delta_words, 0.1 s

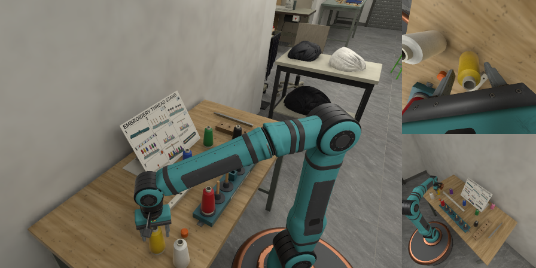R -149 801 553, 0 100 1, -98 0 -22, 68. Base. Camera 883, 0 57 82, 100 -1 0

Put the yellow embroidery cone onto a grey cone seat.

R right 0 close 40 B500500500
